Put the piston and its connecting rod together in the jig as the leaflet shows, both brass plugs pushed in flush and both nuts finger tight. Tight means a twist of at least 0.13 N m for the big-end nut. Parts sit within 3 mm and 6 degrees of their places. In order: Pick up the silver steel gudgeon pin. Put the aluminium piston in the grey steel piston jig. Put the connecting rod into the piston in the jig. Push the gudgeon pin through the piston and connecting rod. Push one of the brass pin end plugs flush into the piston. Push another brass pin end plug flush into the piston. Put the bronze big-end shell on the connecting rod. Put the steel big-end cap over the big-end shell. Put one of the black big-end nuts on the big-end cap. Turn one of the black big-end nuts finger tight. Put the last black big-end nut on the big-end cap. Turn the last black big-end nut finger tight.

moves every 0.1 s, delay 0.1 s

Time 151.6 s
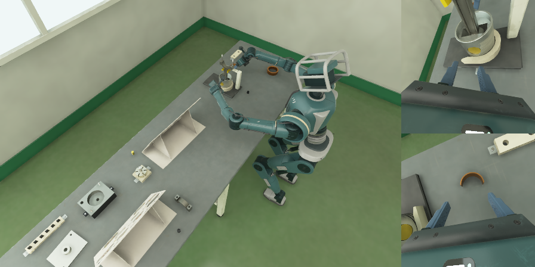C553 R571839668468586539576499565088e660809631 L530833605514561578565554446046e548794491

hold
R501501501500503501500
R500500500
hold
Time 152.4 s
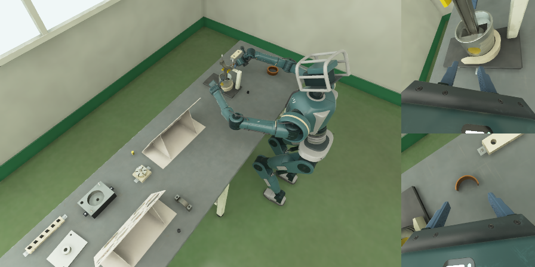C553 R570840671470586542582500558088e658808630 L530833605514561578565554446046e548794491

R487511519500498500500
R488511515
R491510511
R495506506
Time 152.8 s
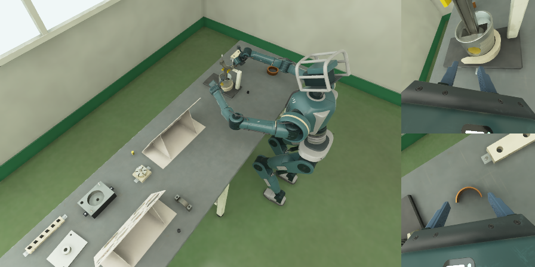C553 R566845679469586541580500560088e651807627 L530833605514561578565554446046e548793491

R499502502
hold
hold
R500503500 L500491500
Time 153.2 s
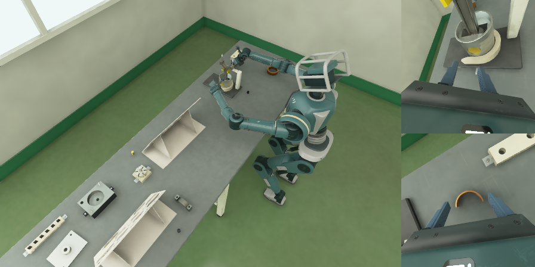C553 R565846680469586541580500560088e650807627 L530833605514561578565554446046e548793491

R500506500 L500482500
L500478500
L500481500
R500500500 L500488500
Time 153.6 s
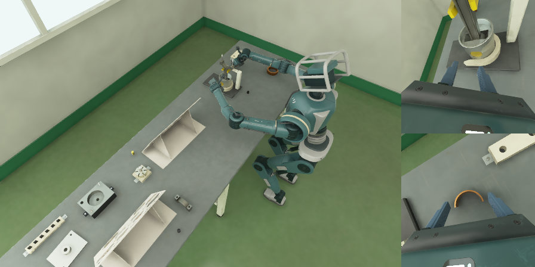C553 R565847680469586541580500560088e650807626 L530826605514561578565554446046e548789491

hold
hold
R500500500500500500470
hold
hold
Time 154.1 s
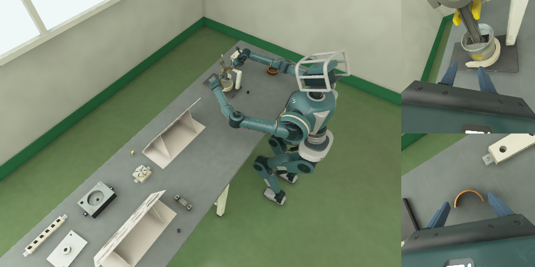C553 R565847680469586541580500560087e650807627 L530824605514561578565554446046e548789491

hold
hold
hold
R500498500
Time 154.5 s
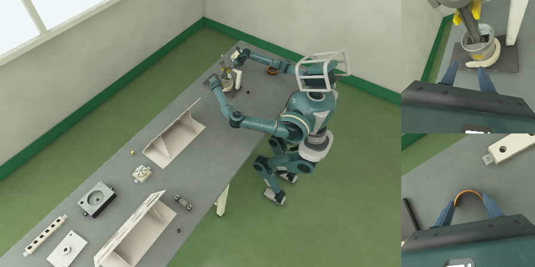C553 R565847680469586541580500560065e650807627 L530824605514561578565554446046e548789491

R500489500500500500493
R500478500
R501470501
R502466503
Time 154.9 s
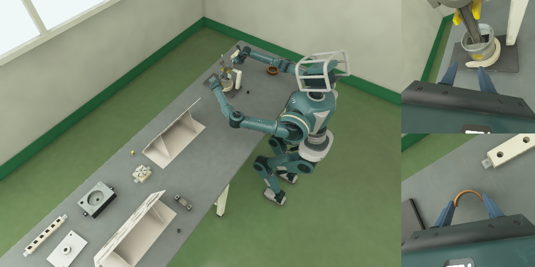C553 R565839680469586541580500560065e650804627 L530824605514561578565554446046e548789491

R507463510
R513461518
R519465527
R521472530
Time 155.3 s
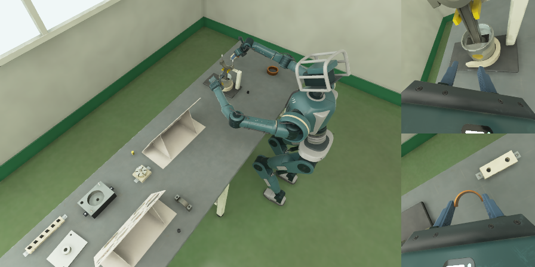C553 R569825685469586541580500560065e651798629 L530824605514561578565554446046e548789491

R519482527
R515489521
R508495512
hold
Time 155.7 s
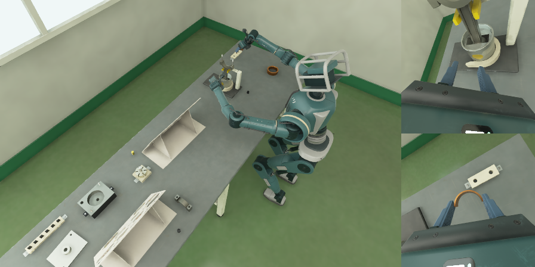C553 R577818696469586541580500560065e653791631 L530824605514561578565554446046e548789491

hold
R500501500
R500500500
R500497500 L500497500
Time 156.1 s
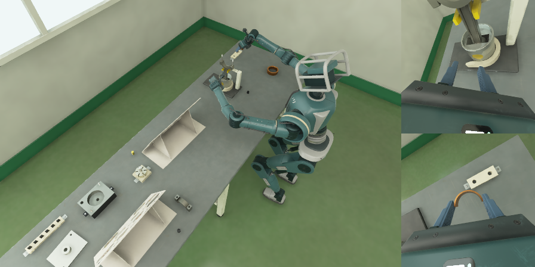C553 R577818696469586542580500560065e653791631 L530824605514561578565554446046e548789491

R500491500e498492499 L500491500e500490500
R500485500e499485500 L500484500e500483500
R500479500e499479500 L500479500e500478500
R500476500e499477500 L500476500e500477500
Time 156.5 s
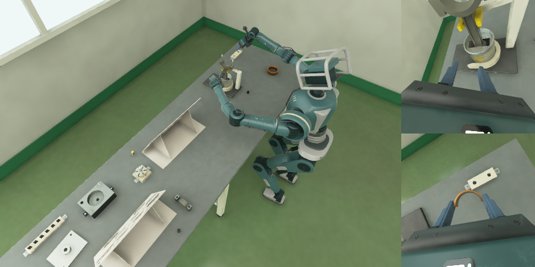C553 R577813696469586541580500560065e653785630 L530818605514561578565554446046e548783491

R500473500e499476499 L500473500e500476500
R501476500e499477500 L501476500e500478500
R500477500e500477500 L500478500e500478500
R500476500e500476500 L500477500e500476500
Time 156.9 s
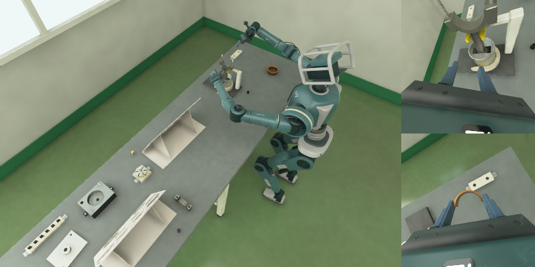C553 R577803696469586541580500560065e652778630 L530808605514561578565554446046e548775491

R500476500e500477500 L500477500e500476500
R500478500e500478500 L500478500e500478500
R500478500e500477500 L500478500e500478500
R500476500e500476500 L500477500e500477500
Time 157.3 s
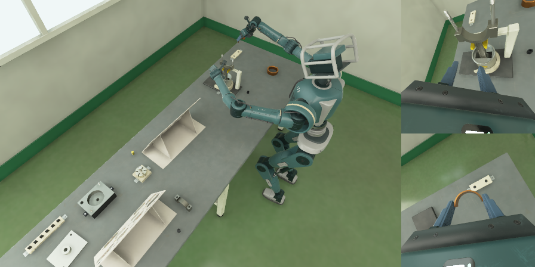C553 R577793696469586542580500560065e652768630 L530799605514561578565554446046e548765491

R500476500e500476500 L500476500e500476500
R500477500e500477500 L500476500e500476500
R500478500e500478500 L500478500e500478500
R500478500e500478500 L500479500e500478500
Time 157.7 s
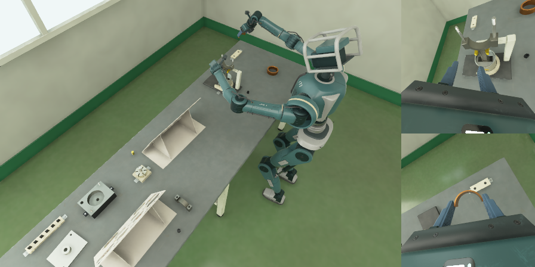C553 R577782696469586542580500560065e652755630 L530787605514561578565554446046e548753491

R500481500e501479500 L500482500e500479500
R500486500e501483501 L500486500e499482499
R500493500 L500493500
hold
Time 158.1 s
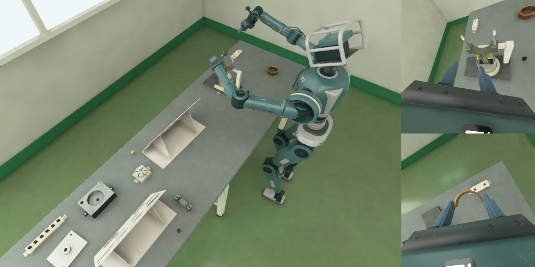C553 R577776696469586541580500560065e652749630 L530782605514561578565554446046e548747491

hold
hold
hold
hold
B499500503
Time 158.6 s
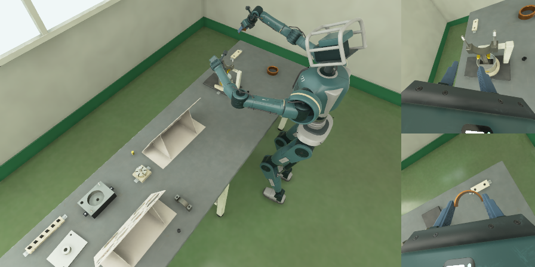C553 R577776696469586542580500560065e653749631 L530781605514561578565554446046e548746491

B497498512
B494496526
B490494540
B487493552
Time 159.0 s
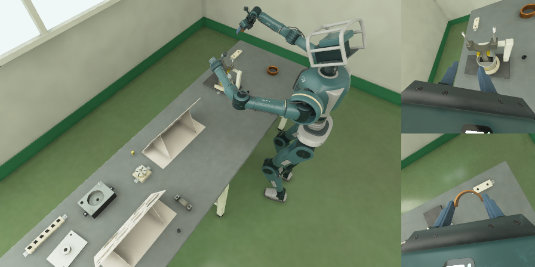C553 R569776691467586540577500564065e647749629 L527782598510561578568554449046e552746483

B485492561
B483490569
B482489574
B482489577
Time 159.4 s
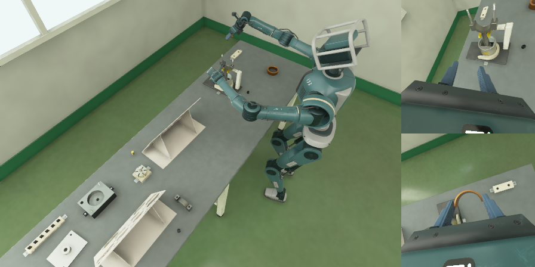C553 R548776673461586534566500575065e636749624 L521781574498561579575554461046e562746466

B482489576
B483490572
B484490567
B486492559
